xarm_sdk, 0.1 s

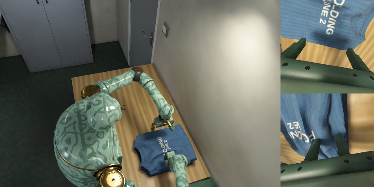R 418 -96 106, 0 41 -91, 0 -91 -41, 42. L 438 87 191, 0 0 -100, -100 -1 0, 110. Base. Camera 37 -512 1381, 23 59 -77, 95 -30 5
right.set_servo_cartesian([417.9, -96.2, 105.7, -155.7, 0.2, 0.1])
right.set_gripper_position(321)
left.set_servo_cartesian([437.5, 86.7, 191.3, 179.7, -0.2, -89.2])
left.set_gripper_position(850)
base.move(0.0, 0.0, 0.0)

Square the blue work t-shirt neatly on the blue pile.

right.set_servo_cartesian([418.4, -95.5, 98.3, -151.6, 0.2, -0.3])
right.set_gripper_position(290)
left.set_servo_cartesian([437.6, 86.8, 191.2, 179.7, -0.2, -89.2])
